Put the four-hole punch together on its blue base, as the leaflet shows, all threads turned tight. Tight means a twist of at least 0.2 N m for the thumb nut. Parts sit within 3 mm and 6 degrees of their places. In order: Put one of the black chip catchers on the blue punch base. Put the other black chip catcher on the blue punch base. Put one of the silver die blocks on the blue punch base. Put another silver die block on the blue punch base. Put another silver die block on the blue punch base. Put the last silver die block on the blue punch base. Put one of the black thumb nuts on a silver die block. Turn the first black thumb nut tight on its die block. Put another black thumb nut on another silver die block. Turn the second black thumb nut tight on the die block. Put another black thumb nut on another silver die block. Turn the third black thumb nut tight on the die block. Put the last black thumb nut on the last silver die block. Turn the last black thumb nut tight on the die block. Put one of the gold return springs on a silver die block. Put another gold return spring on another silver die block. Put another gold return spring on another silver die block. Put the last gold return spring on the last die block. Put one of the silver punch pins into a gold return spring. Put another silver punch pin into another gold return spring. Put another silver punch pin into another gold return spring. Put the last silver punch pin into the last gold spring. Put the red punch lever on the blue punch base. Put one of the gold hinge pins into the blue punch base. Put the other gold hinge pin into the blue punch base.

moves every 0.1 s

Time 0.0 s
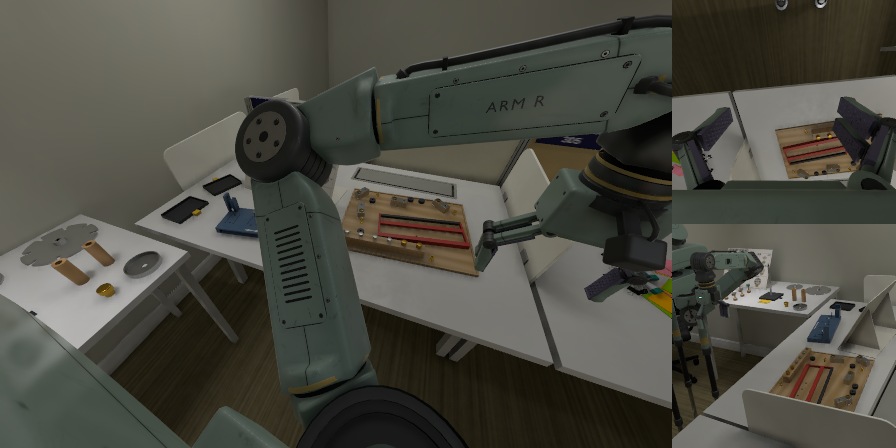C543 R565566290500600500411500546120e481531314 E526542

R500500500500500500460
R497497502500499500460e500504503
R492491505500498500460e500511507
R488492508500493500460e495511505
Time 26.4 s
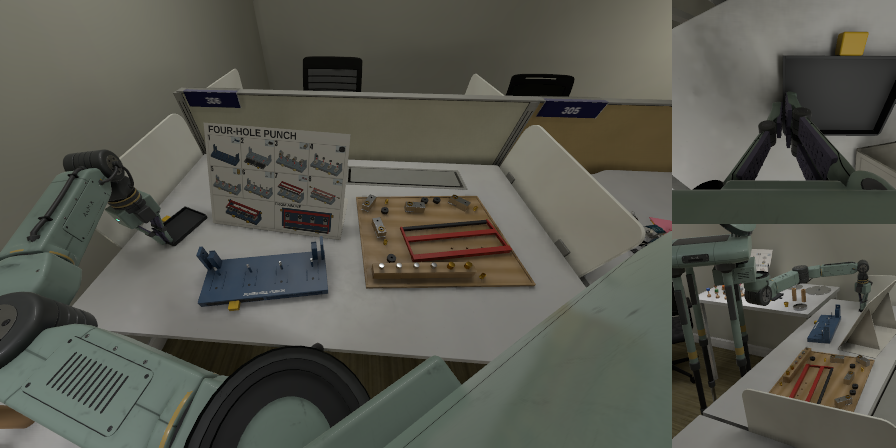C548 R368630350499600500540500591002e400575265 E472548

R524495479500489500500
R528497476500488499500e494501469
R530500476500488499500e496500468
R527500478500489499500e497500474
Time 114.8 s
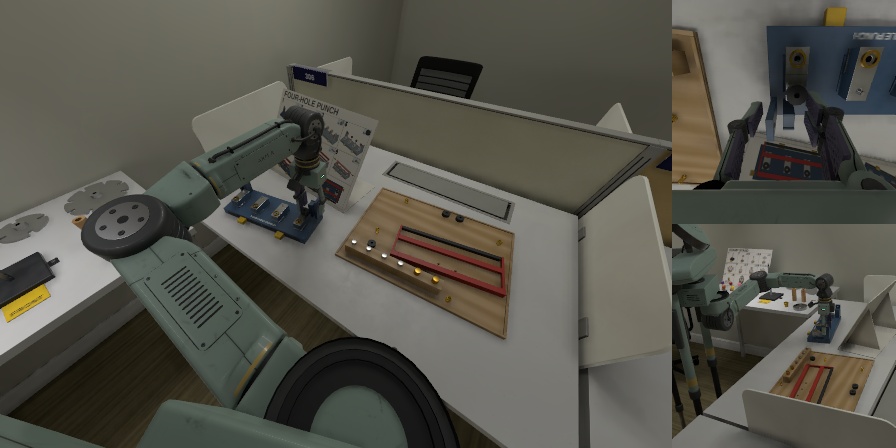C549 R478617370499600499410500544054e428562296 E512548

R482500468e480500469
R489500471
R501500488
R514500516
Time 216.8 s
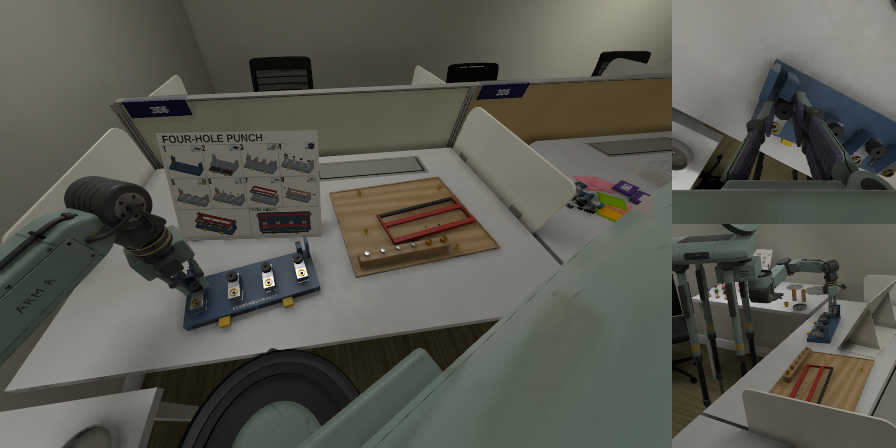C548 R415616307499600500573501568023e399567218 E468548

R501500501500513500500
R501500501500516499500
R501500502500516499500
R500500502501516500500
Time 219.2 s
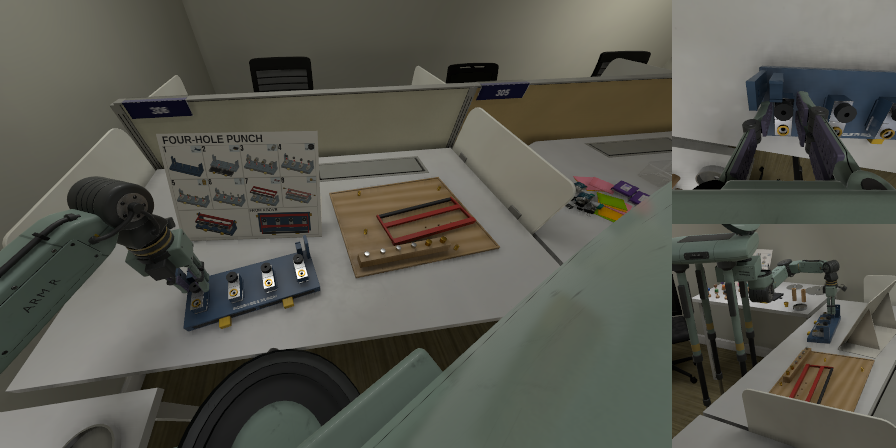C548 R415616307500600500593500538030e399570219 E468548

R500499500500478500500
R500500500501479500500
R500500500501480500500
R500500500500481500500e501493499
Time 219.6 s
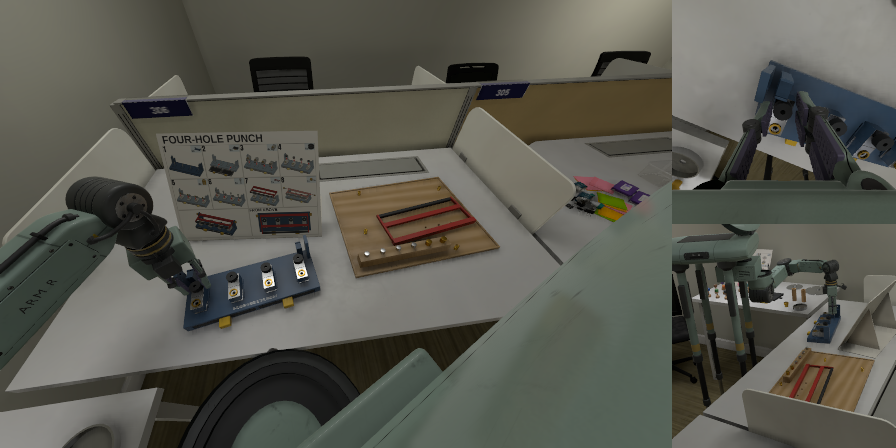C548 R416616307500600501577500563030e399568219 E468548

R500500500500488500500
hold
hold
R500500500500500500484
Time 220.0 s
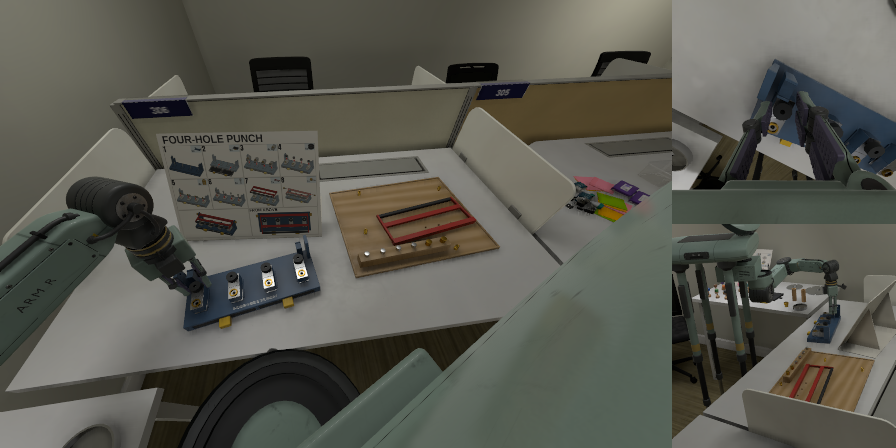C548 R416616307499600501573500569030e399567218 E468548

hold
hold
hold
hold
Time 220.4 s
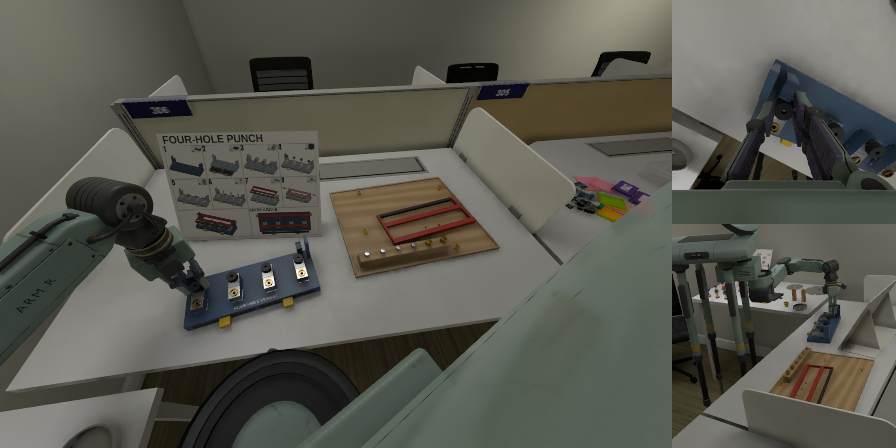C548 R415616307499600500572500569023e400567218 E468548

hold
R501500501500501499500
R501500501500507499500
R501500501500513500500
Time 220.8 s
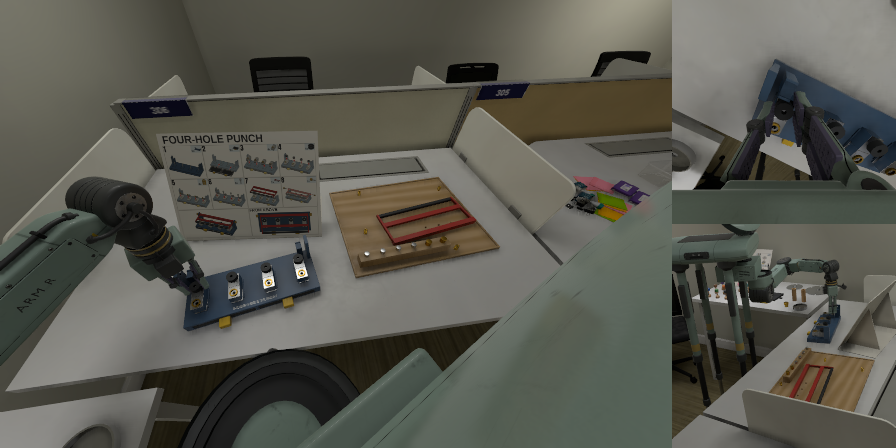C548 R415616307500600500576500565023e399567219 E468548

R501500501500516500500
R501500501500517500500
R501500501500518500500
R501500501500518500500e499503500
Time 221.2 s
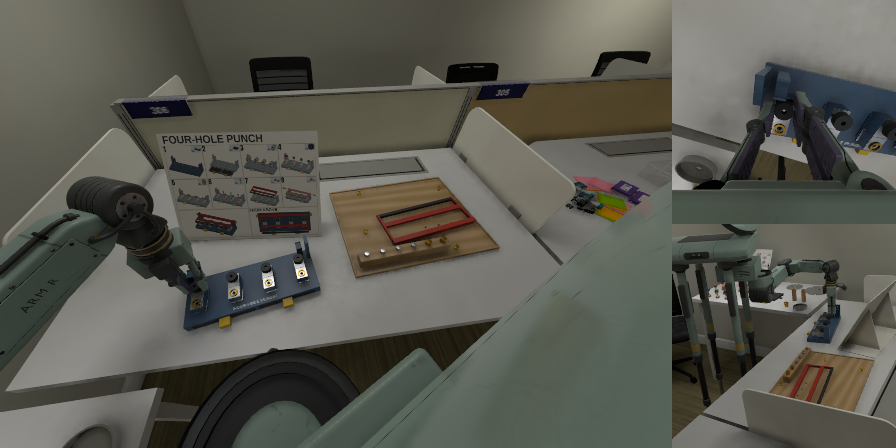C548 R415616307499600500589501547023e399569219 E468548

R501500501501517500500
R501500501501516499500
R500500502501511499500
R500500502500505500500
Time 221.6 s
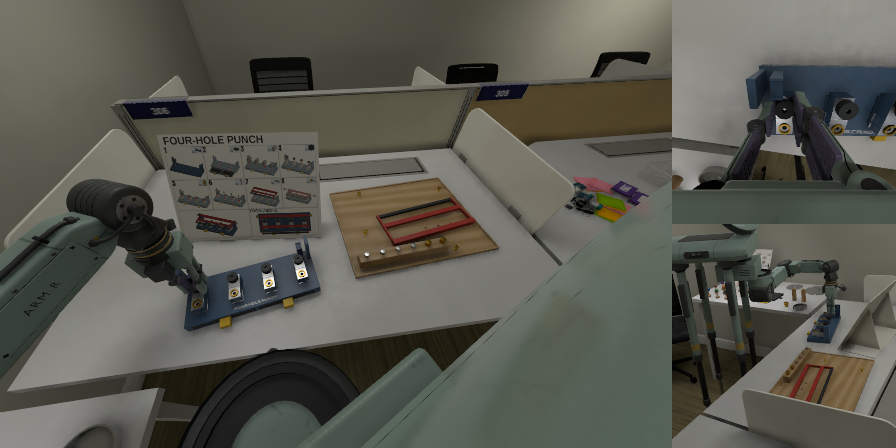C548 R415617306500600500595500531022e399571219 E468548

hold
hold
R500500502501508500500
R500500502501515500490e500502500
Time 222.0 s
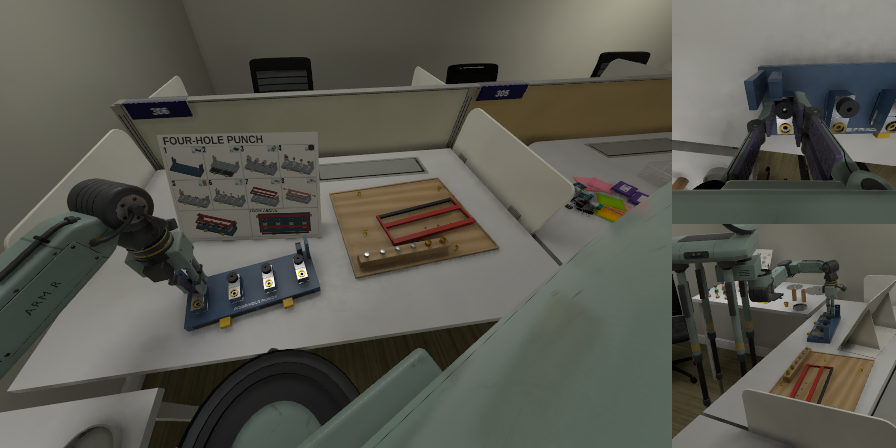C548 R415617306500600500597500524022e399571219 E468548

R501500502501513500500
hold
hold
hold
hold
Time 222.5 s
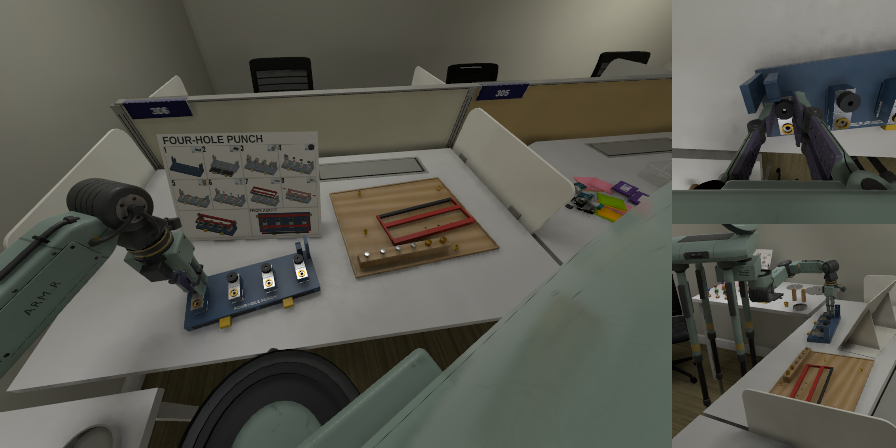C548 R415617306500600500598500517022e399571219 E468548

R500500502500501500510
R500500502500501500509
hold
hold
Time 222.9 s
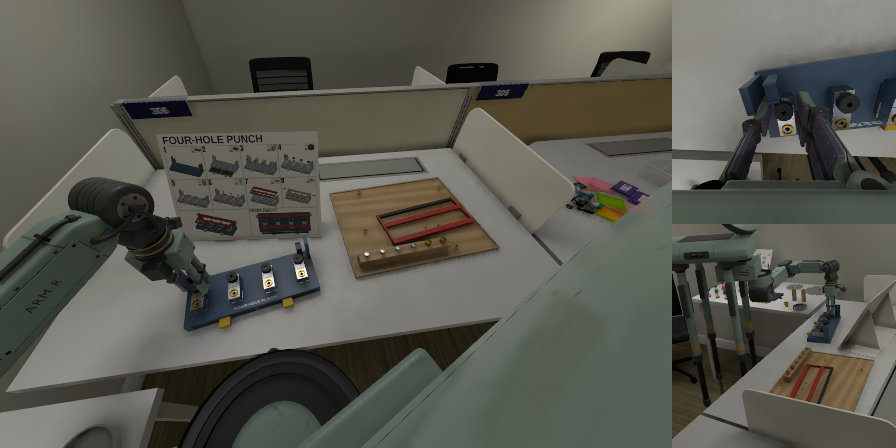C548 R415617307500600500599500517031e399571219 E468548

R500499500500496500500
R500499500500488500500
R500500500500482500500
R500500500501479500500e501495497
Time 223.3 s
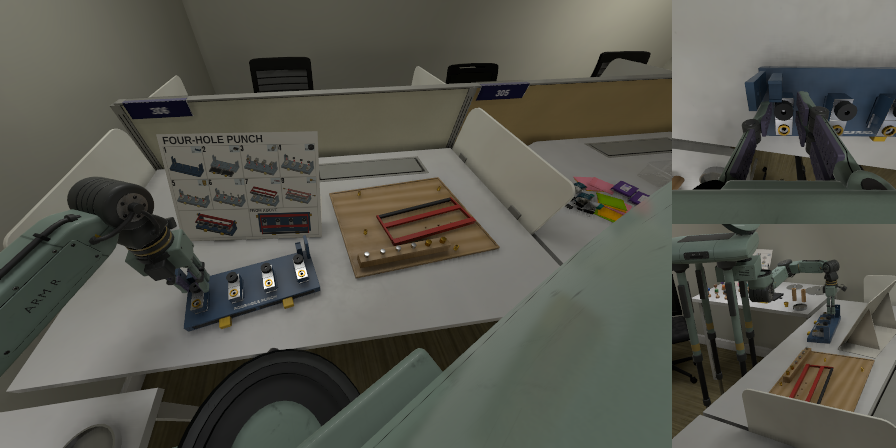C548 R415617307500600500594500534031e399570219 E468548

R500500500500479500500
R500500499500479500500
R500501500500480500500
R500500500500479500500e501494498
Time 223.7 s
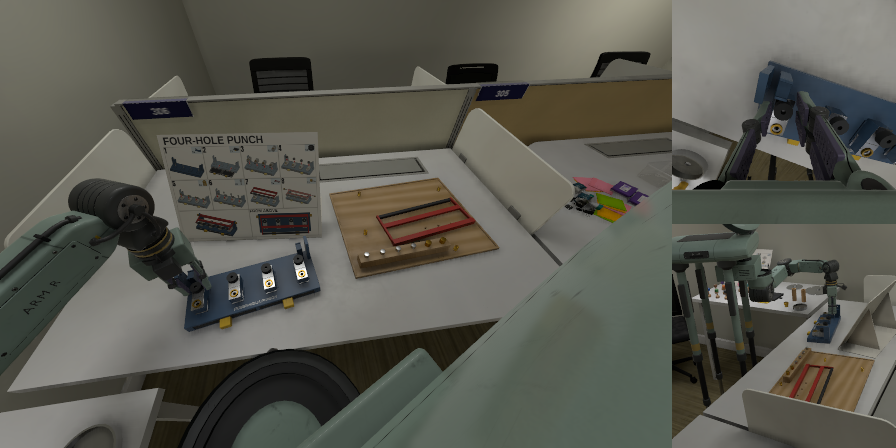C548 R415617307499600500580500560031e399569219 E468548

R500500500500484500500
R500500500500492500500
hold
hold
R500500500500500500483
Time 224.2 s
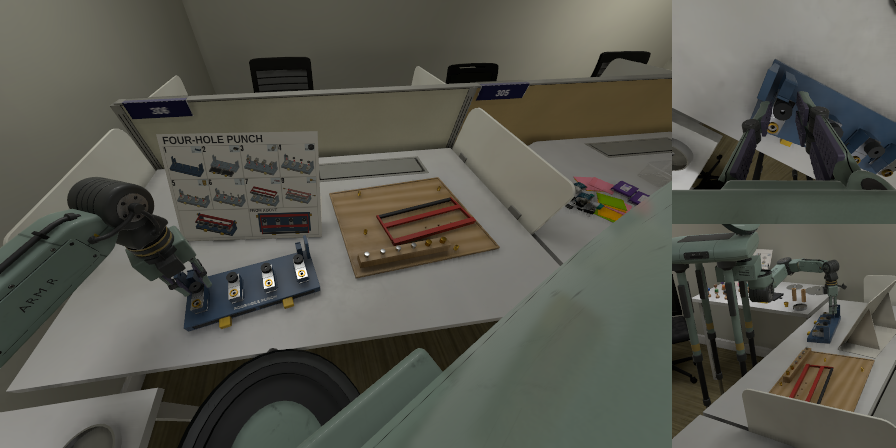C548 R415617307500600500573500569031e399567219 E468548

hold
hold
hold
hold
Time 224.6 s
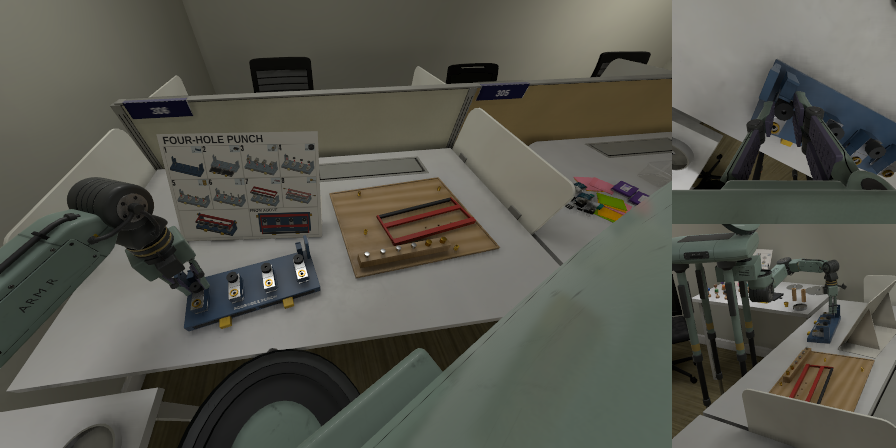C548 R415617307499600500573501569023e399567219 E468548

hold
R501500501500504500500
R501500501500510500500
R501500501500515500500
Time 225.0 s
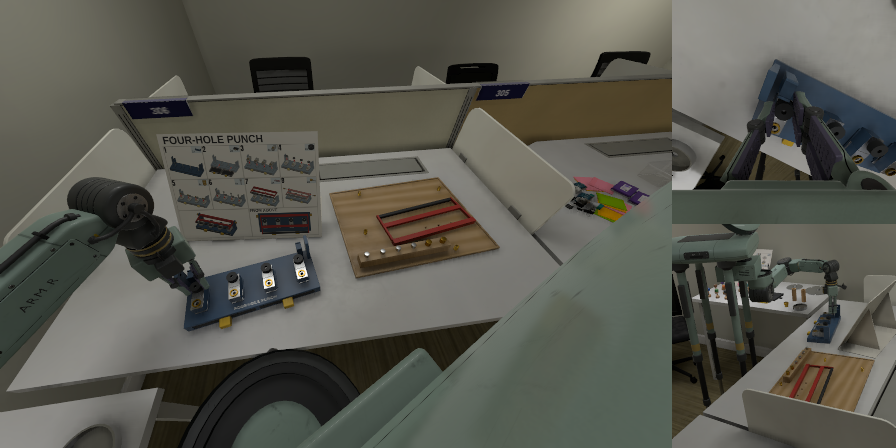C548 R415617307499600500576501565022e399568219 E468548

R501500501501517500500
R501500501501518500500e500503499
R501500500500518499500
R501500500500518499500
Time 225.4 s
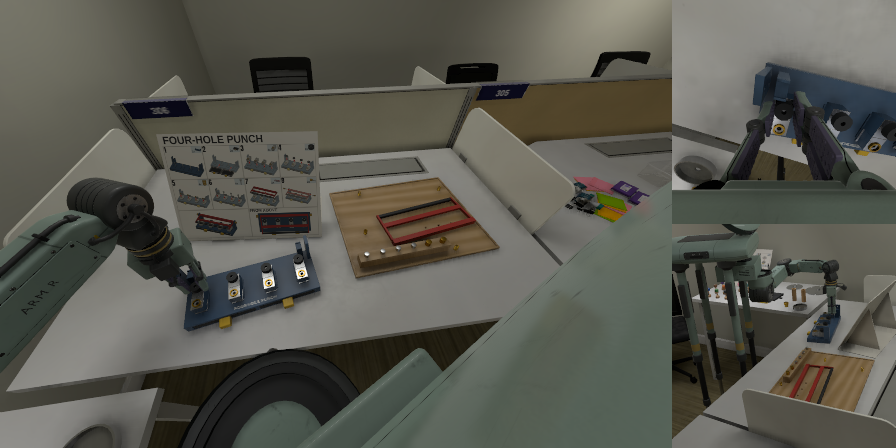C548 R415617307499600500588500547024e399569219 E468548

R501500501500518500500
R500500501500513500500
R500500502500507500500
hold
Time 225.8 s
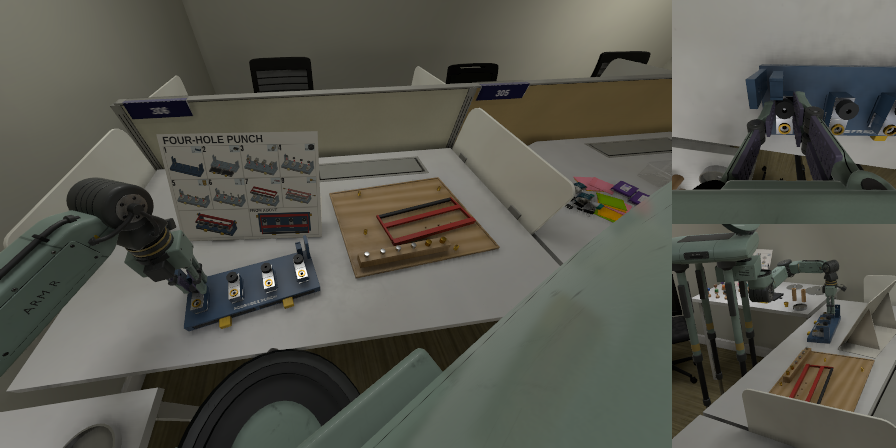C548 R415617306500600499595500531022e399570219 E468548

hold
R500500502501508500500e500500498
R500500502501515500500
R500500502501512500500
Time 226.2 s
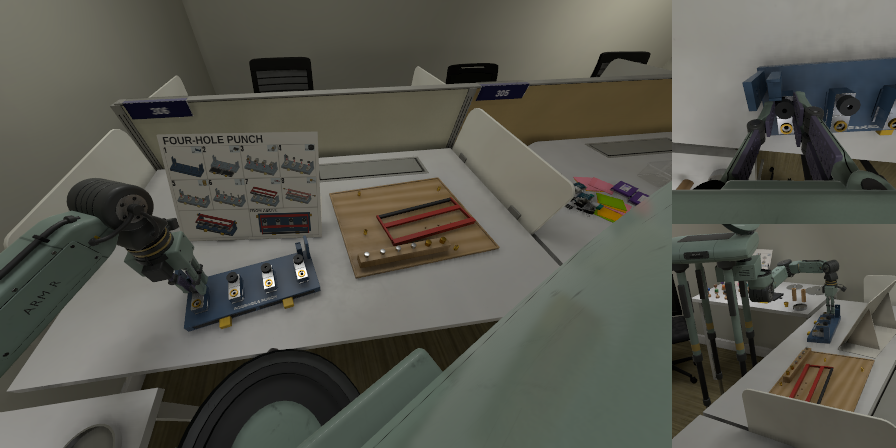C548 R415617306500600500598500521022e399571219 E468548

R501500502501505500500
hold
hold
R500500502501501500510
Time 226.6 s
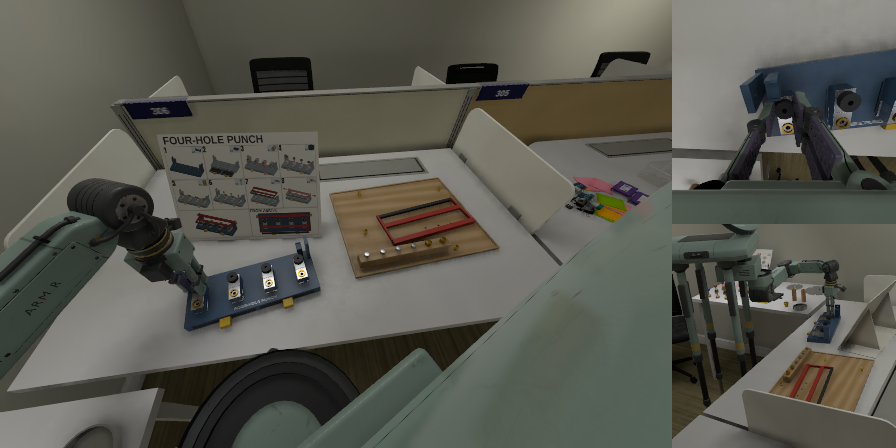C548 R415617306500600500599500517022e399571219 E468548

R500500502501501500508
hold
R500500501500500500500
R500499500500495500500
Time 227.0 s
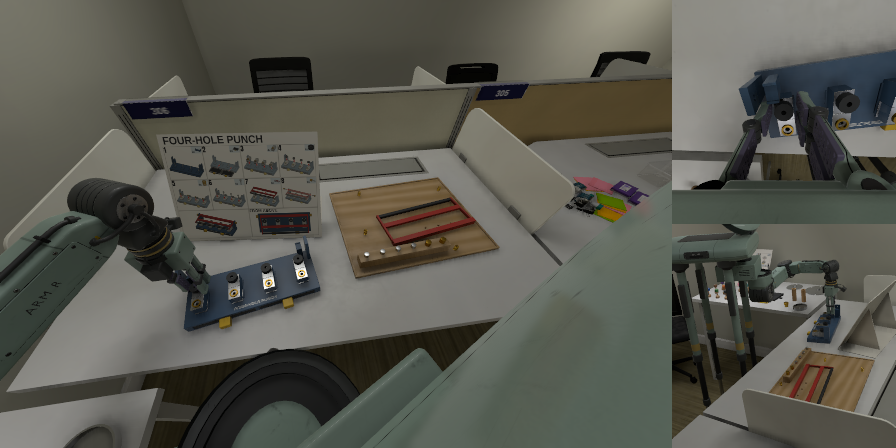C548 R416617307500600500599500517030e399571219 E468548

R500499500500488500500
R500500500500482500500e501493499
R500500500500479500500
R500500499500479500500
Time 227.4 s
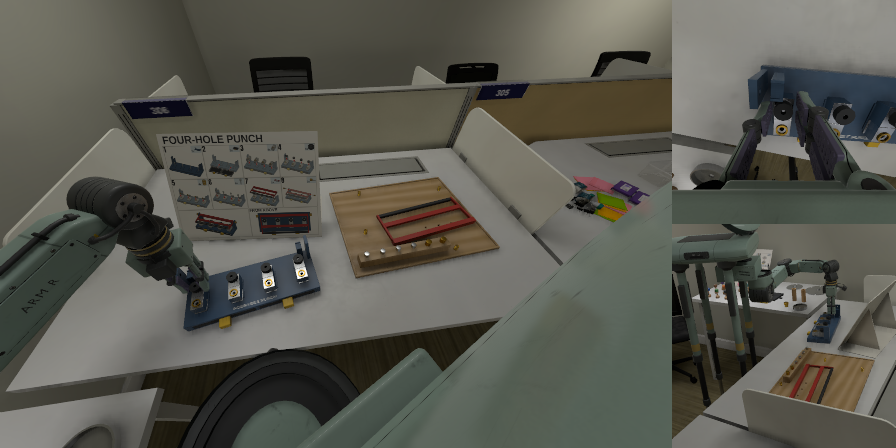C548 R415616307500600500591500541030e399569219 E468548

R500500500500480500500
R500500500500479500500
R500500500500479500500
R500500500500483500500e501494499
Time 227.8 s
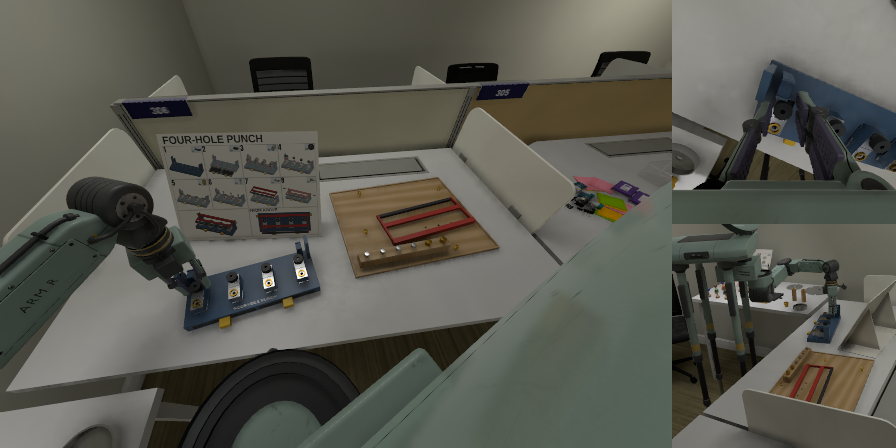C548 R416616307500600500575500566030e399568219 E468548

hold
hold
hold
R500500500500500500484
hold
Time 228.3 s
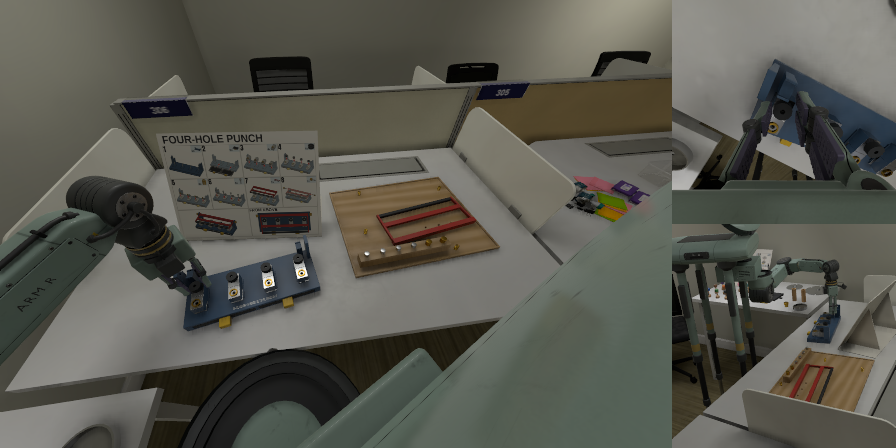C548 R415616307500600500573500569029e399567219 E468548

hold
hold
hold
hold
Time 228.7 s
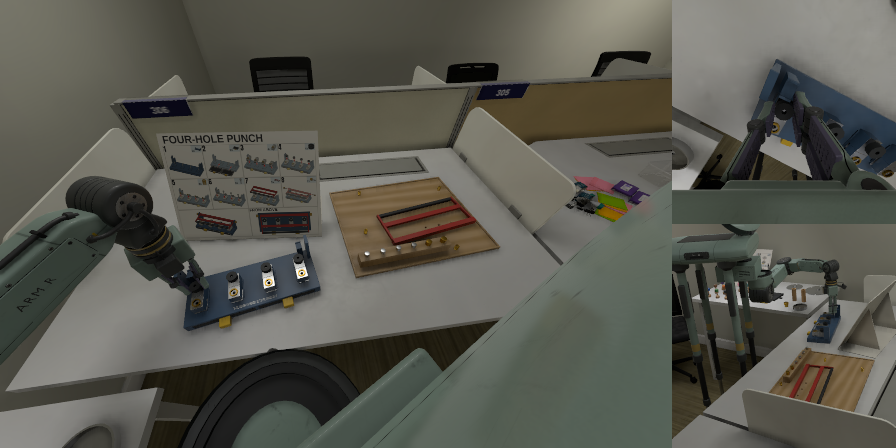C548 R415616307499600500572501569022e399566219 E468548

R501500501500504500500
R501500501500510500500
R501500501500515499500
R501500501501517499500
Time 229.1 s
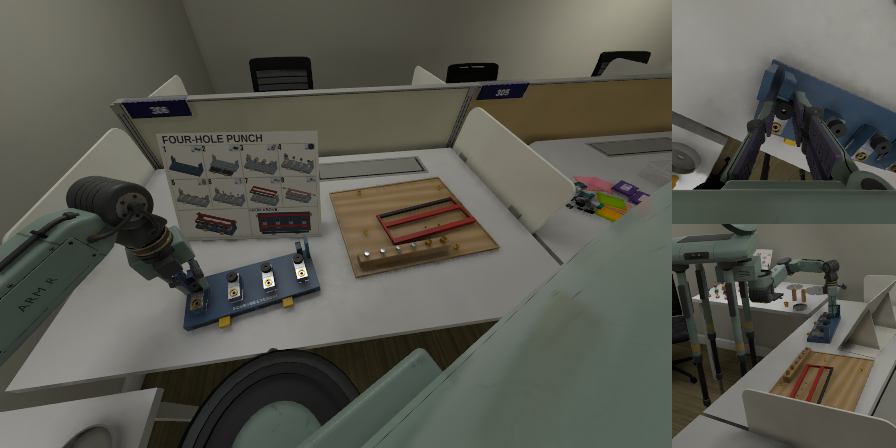C548 R415616307499600500579501561023e399567219 E468548

R501500501501518500500
R501500501500518500500e499503500
R501500501500518500500
R501500501500518500500
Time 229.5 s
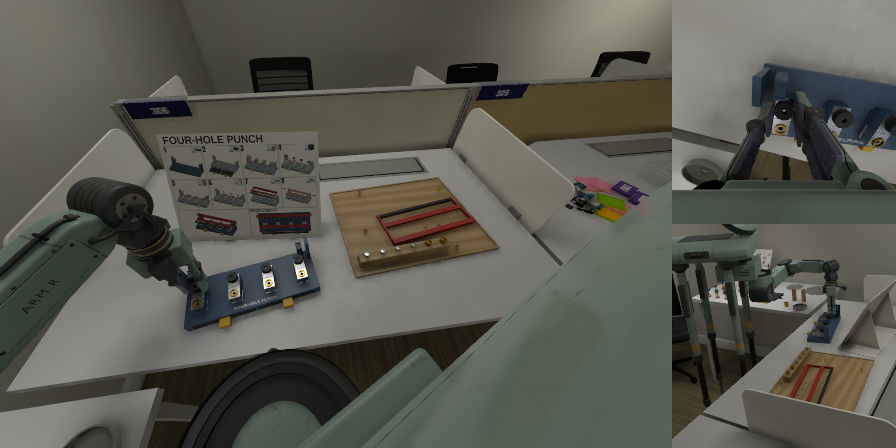C548 R415617307500600500591500542024e399570219 E468548

R501500500500514500500
R500500501500507500500
hold
hold
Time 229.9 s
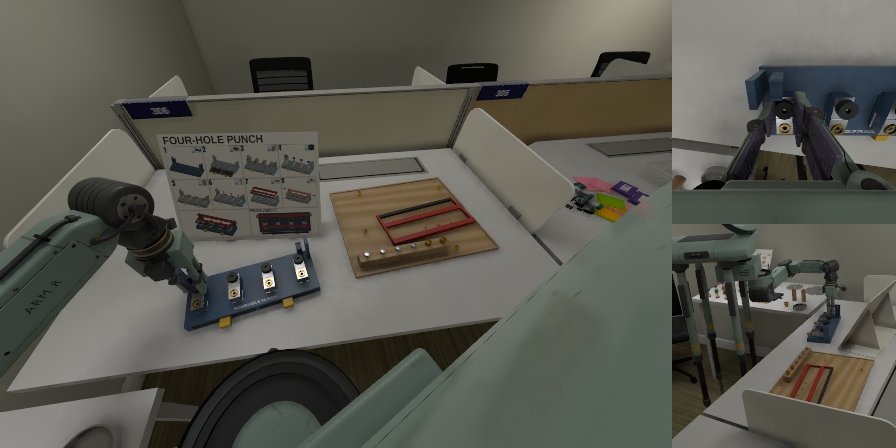C548 R415617307499600500595501530022e399571219 E468548

R501500501501508500500e501498499
R501500501501514500500
R500500502501512500500
R500500502
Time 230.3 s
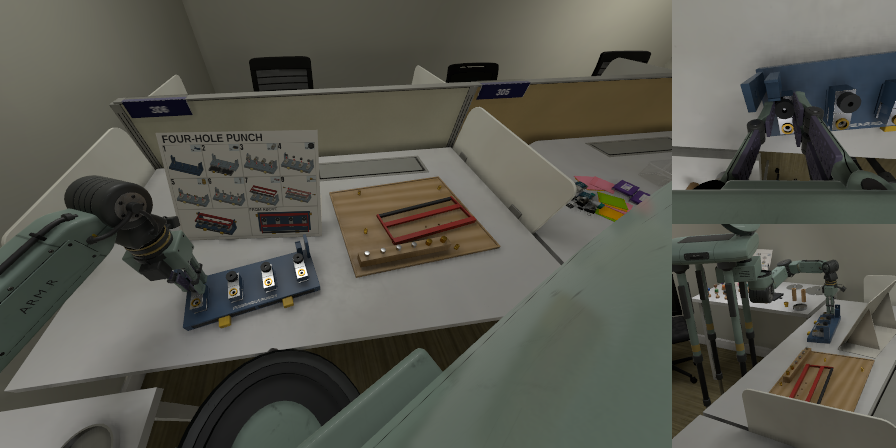C548 R415616306499600500598501518022e399570219 E468548

hold
hold
R500500502500501500510
R500500502500500500508
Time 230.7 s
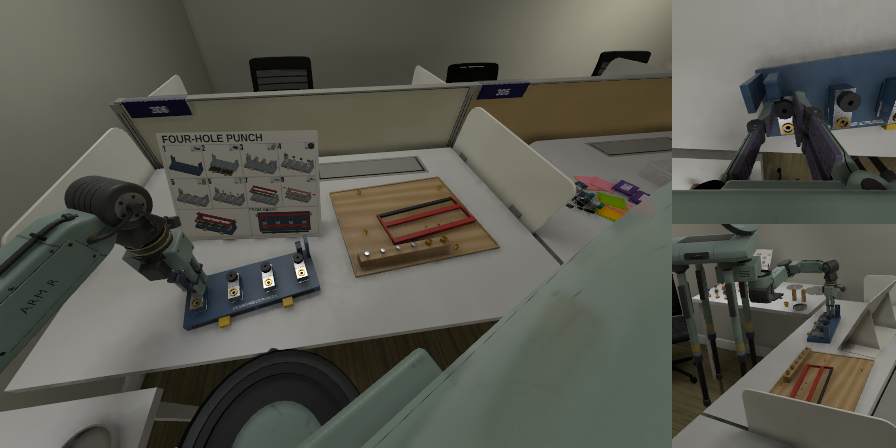C548 R415616307499600500599501516024e399570219 E468548

hold
hold
R500500500501496500500
R500500500501488500500
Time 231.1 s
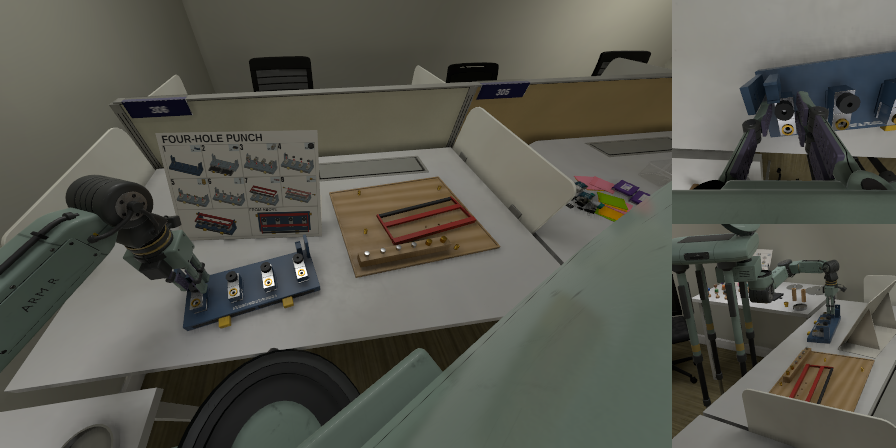C548 R415616307499600500598501518030e399570219 E468548

R500500500500482499500
R500500500500480499500
R500500500500479500500e501492500
R500500499500479500500
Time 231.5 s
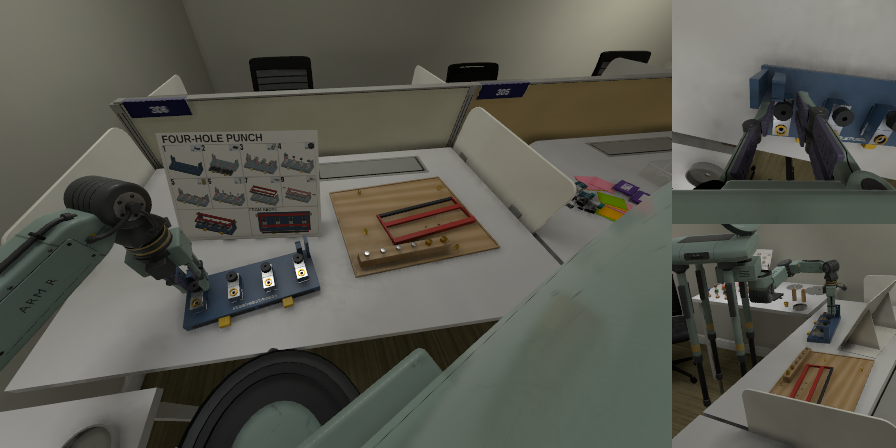C548 R415616307500600500590500544030e399569219 E468548

R500500500500479500500
R500500500500479500500
R500500500500484500500
R500500500500492500500
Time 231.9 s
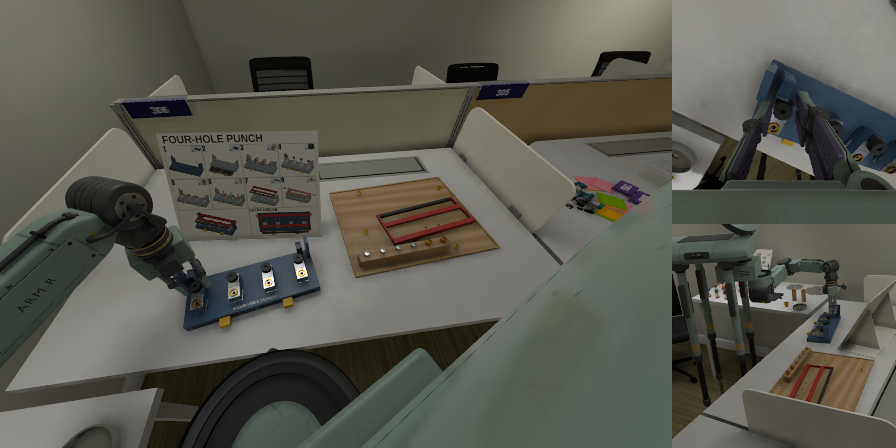C548 R415616307500600500574500567030e399567219 E468548

R500500500
hold
R500500500500500500484
hold
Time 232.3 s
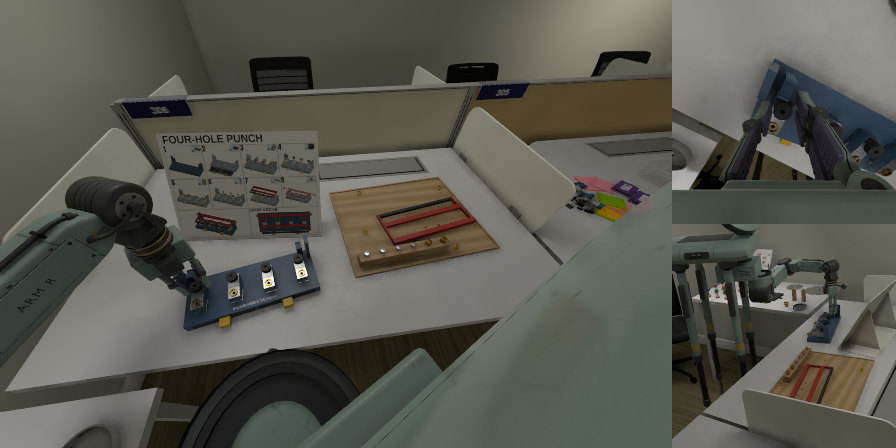C548 R415616307500600500573500569028e399567219 E468548

hold
hold
hold
hold
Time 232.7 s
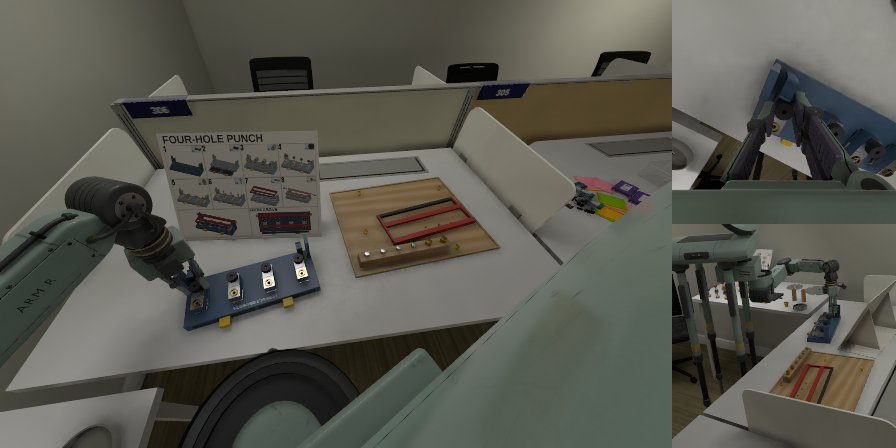C548 R415616307500600500572500569022e399567219 E468548

hold
hold
R501500501500504500500
R501500501500510500500
R501500501500515500500e499502500
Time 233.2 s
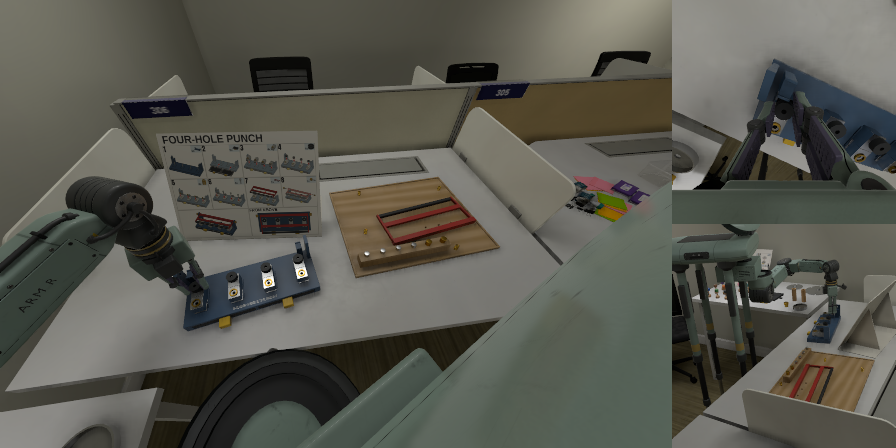C548 R415616307500600500577501563022e399568219 E468548

R501500501501517500500
R501500501501518500500
R501500501500518500500
R501500501500518500500
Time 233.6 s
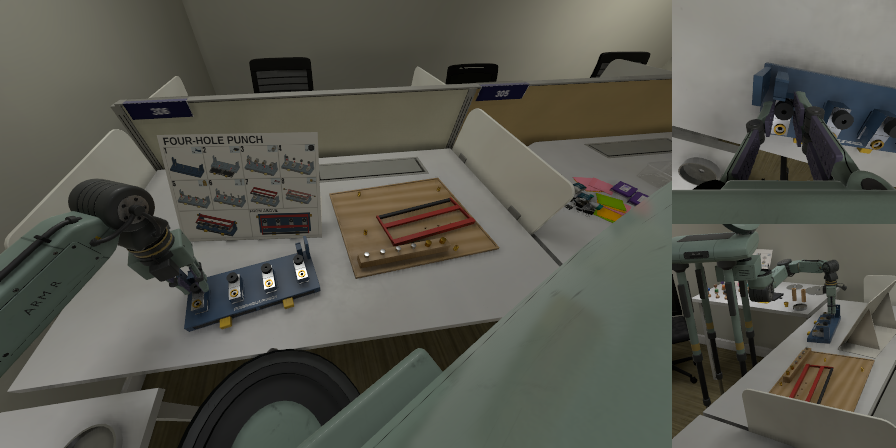C548 R415617307499600500590501544024e399570219 E468548

R501500501500517500500e500500501
R501500500500514500500
hold
hold
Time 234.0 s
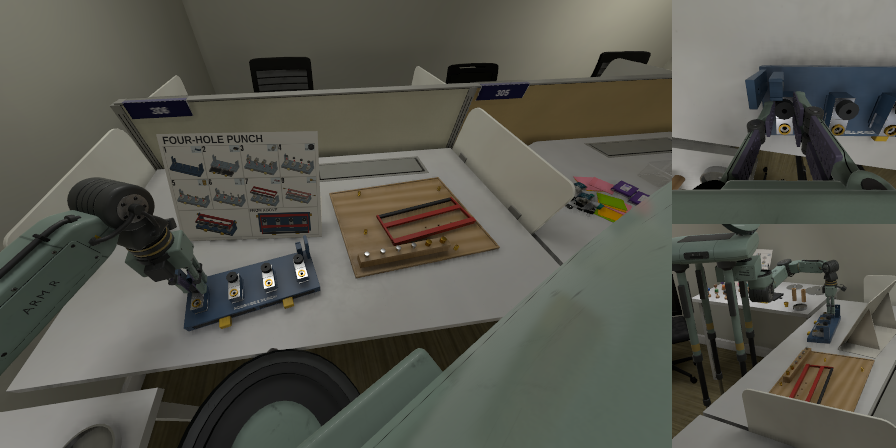C548 R415617306499600500595501530022e399570219 E468548

hold
R500500502500508499500
R500500502500515499500
R500500502501512500500
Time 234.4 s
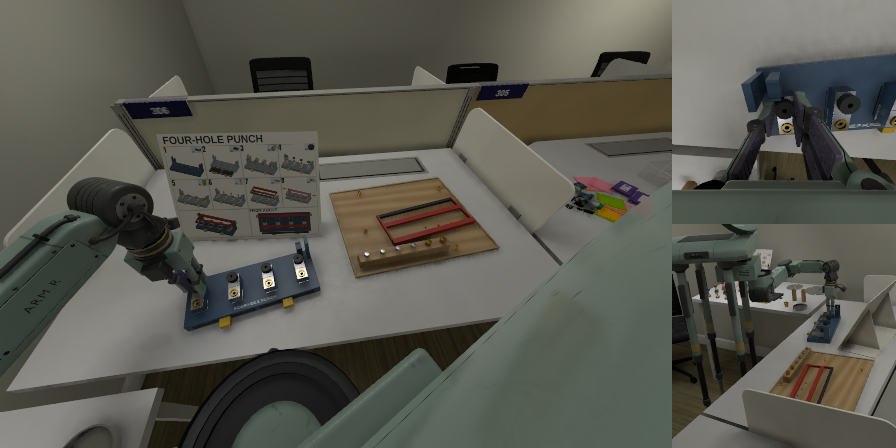C548 R415617306500600499598500519022e399571219 E468548

hold
R500500502501502500500
hold
hold
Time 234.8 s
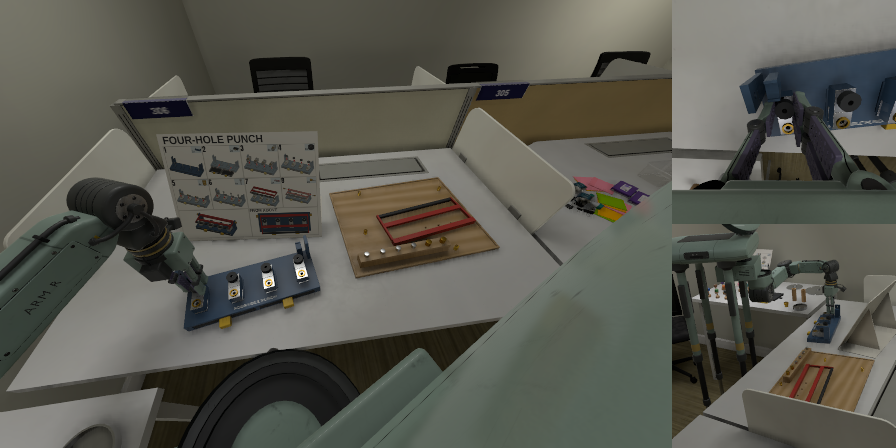C548 R415617306500600500599500517022e399571219 E468548

R500500502501500500510
R500500502501500500508
hold
hold
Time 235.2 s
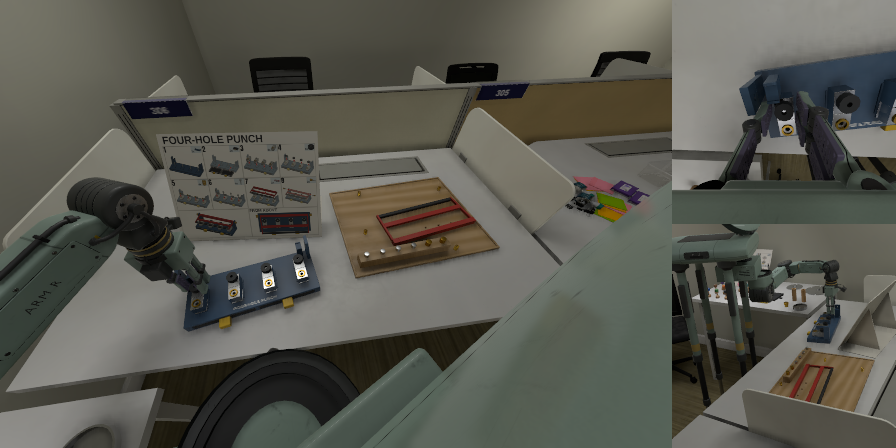C548 R415617307500600500599500517030e399571219 E468548

R500499500500499500500
R500500500500492500500
R500500500500484500500
R500500500500480500500e501493500
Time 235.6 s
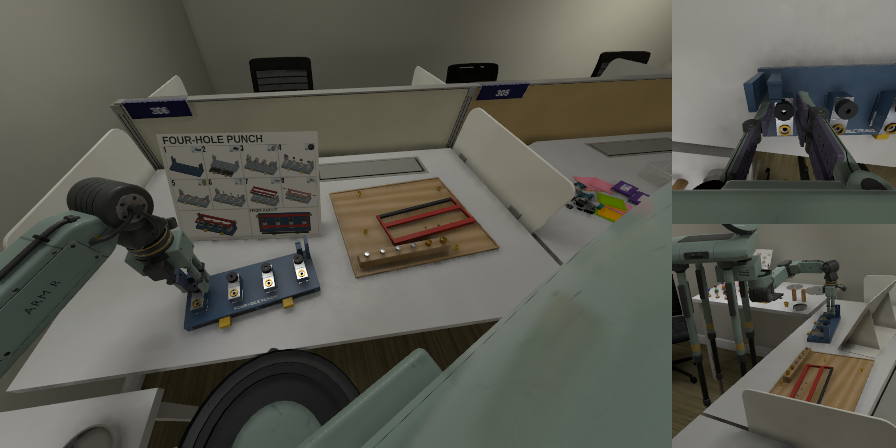C548 R415617307500600500595500531030e399571219 E468548

R500500500500480500500
R500500499500479500500
R500500499500479500500
R500500500500480500500
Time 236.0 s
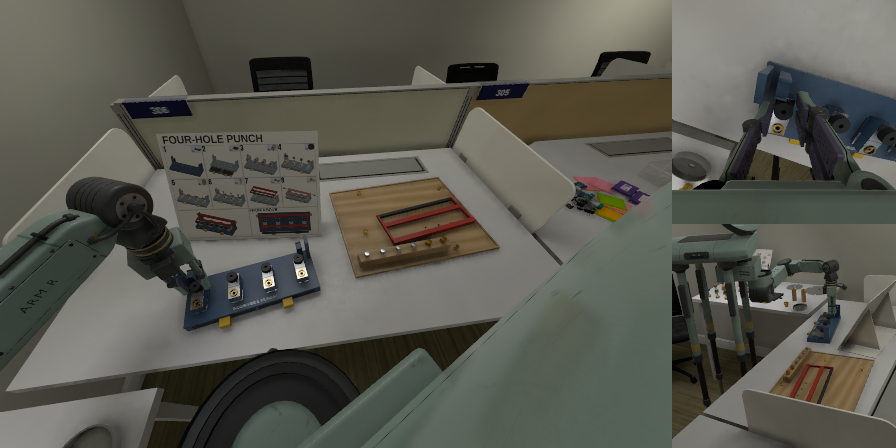C548 R415616307499600500582500557030e399569219 E468548

R500500500500481500500e501493499
R500500500500487500500
hold
hold
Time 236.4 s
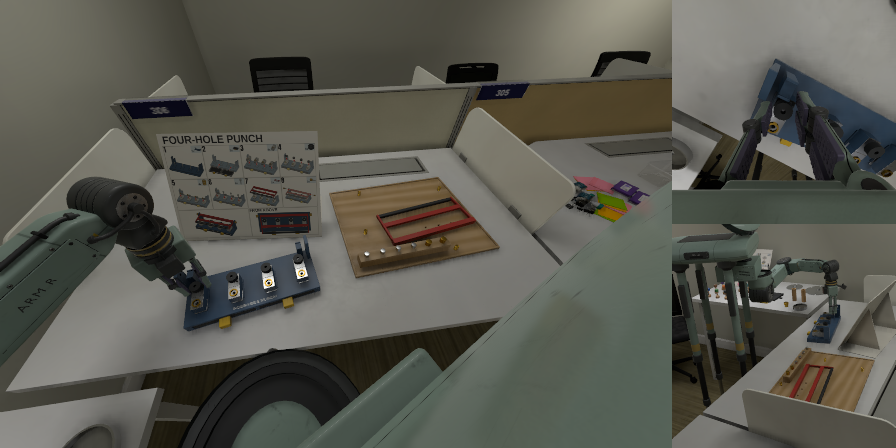C548 R415616307499600500572500569030e399567219 E468548

R500500500500501500484
hold
hold
hold
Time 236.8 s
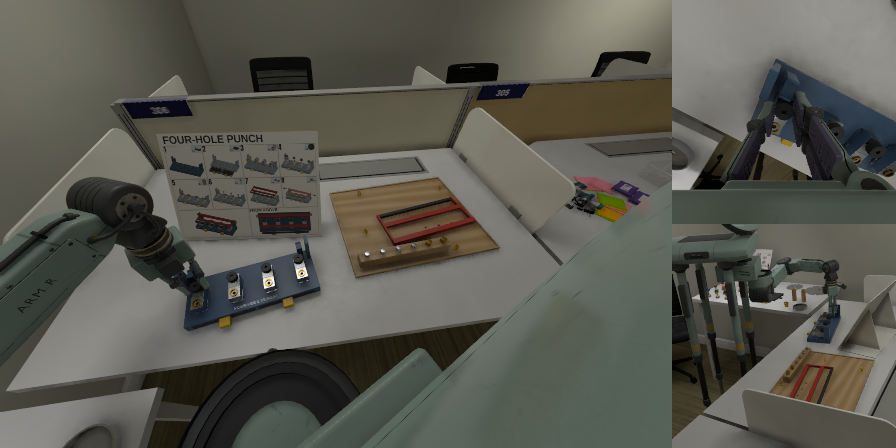C548 R415616307499600500573501569022e399567219 E468548

R501500501
hold
hold
R501500501500506499500
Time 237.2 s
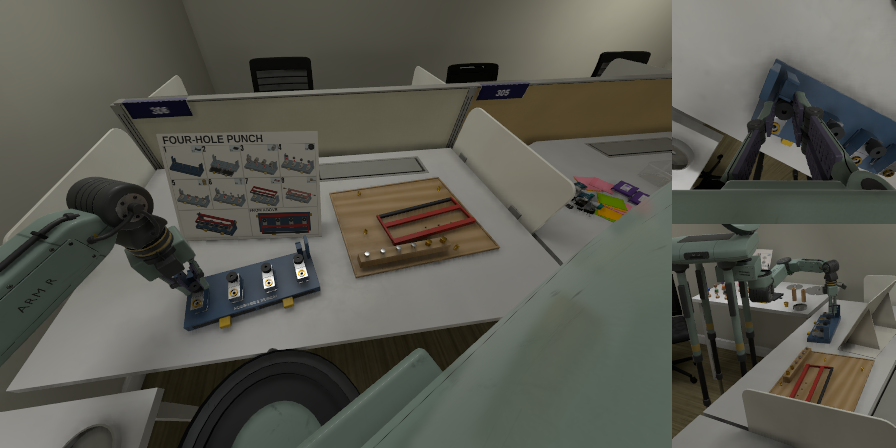C548 R415616307499600500573501568022e399567219 E468548

R501500501500512499500
R501500501501516500500
R501500501501517500500
R501500501500519500500
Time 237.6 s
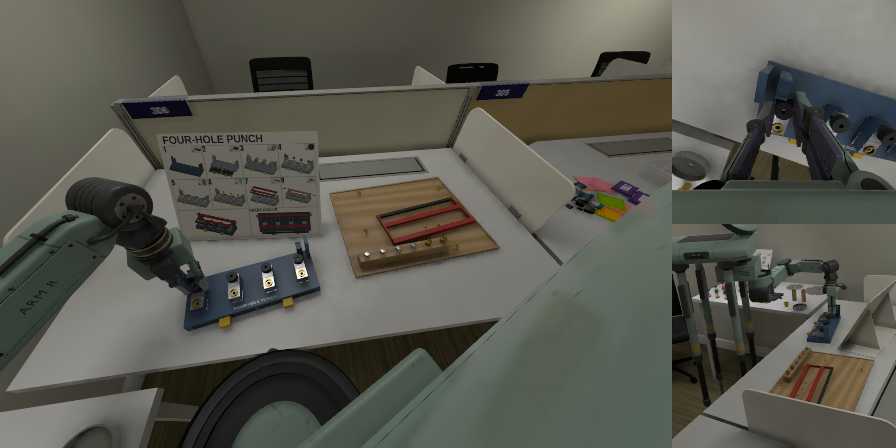C548 R415616307500600500585500552023e399569219 E468548

R500500501500519500500e500500501
R500500501500518500500
R501500501500516500500
R501500501500510500500
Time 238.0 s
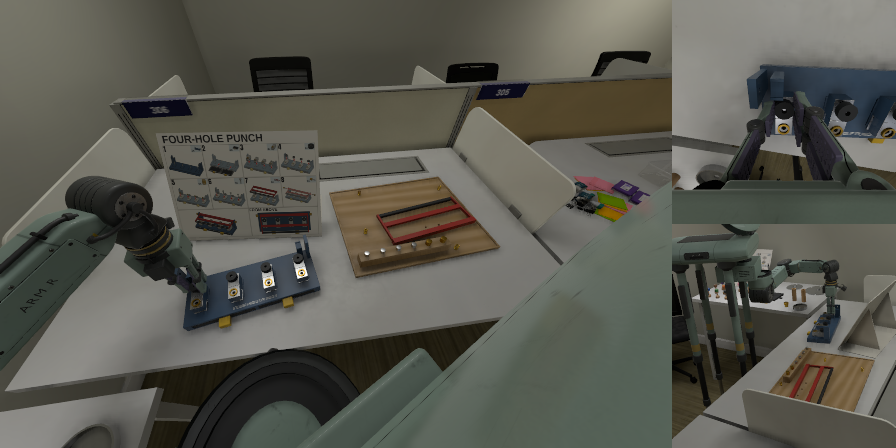C548 R415616306499600500595501532023e399569219 E468548

hold
hold
R500500502501509500500
R500500502501515500500
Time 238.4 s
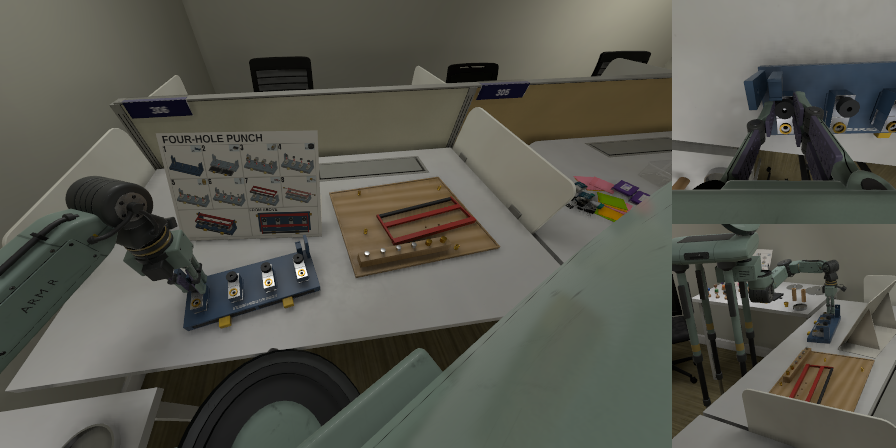C548 R415616306499600500597501524022e399569219 E468548

R500500502501512500500
hold
hold
R500500502500501500510
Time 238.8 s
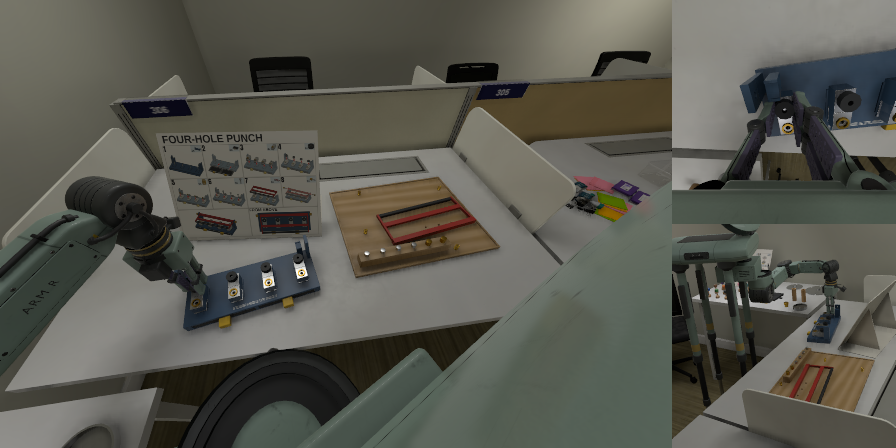C548 R415616306499600500599501517022e399571219 E468548

R500500502500501500508
hold
hold
R500500500501499500500
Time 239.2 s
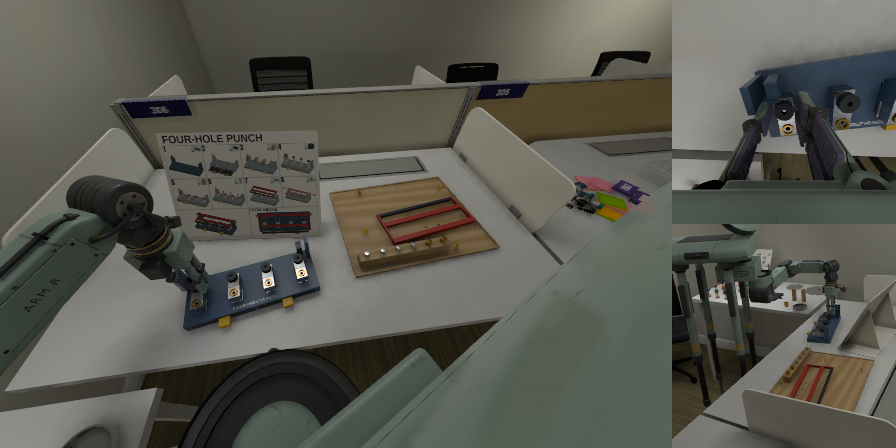C548 R415616307499600500599501516030e399570220 E468548

R500500500501492500500
R500500500500484500500e500496498
R500500500500480500500
R500500500500479500500
